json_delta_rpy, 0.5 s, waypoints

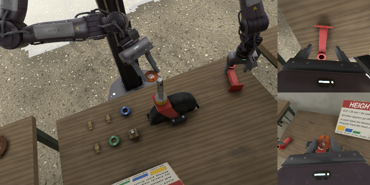R 465 -11 1074, 70 21 -69, 28 -96 0, 45. L 457 437 815, 0 0 -100, -39 -92 0, 80. Base. Camera 858 -140 1614, -53 10 -84, 38 92 -13

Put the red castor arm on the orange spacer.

{"right": {"position": {"x": 11.7, "y": 28.0, "z": -11.4}, "rotation": {"roll": 0.1, "pitch": 0.0, "yaw": 0.0}, "grip": 0.36}, "left": {"position": {"x": 0.0, "y": 0.1, "z": -0.1}}, "base": {"forward": -0.1, "left": 0.0, "turn_left": 0.0}}
